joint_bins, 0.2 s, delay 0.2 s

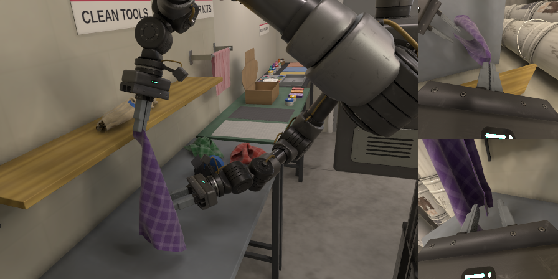R joints 30 6 -75 89 22 -21 -152, 539 153 161, 71 70 -10, 70 -71 0, 38. L joints 132 3 -133 94 -73 30 151, 556 202 400, 11 38 -92, 22 89 39, 2. Torso joints 885. Base. Camera 128 759 637, 38 -84 -38, -92 -38 -8

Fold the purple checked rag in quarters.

128 128 128 128 128 128 128 82 128 128 128 128 128 128 128 0 128 128 128 128
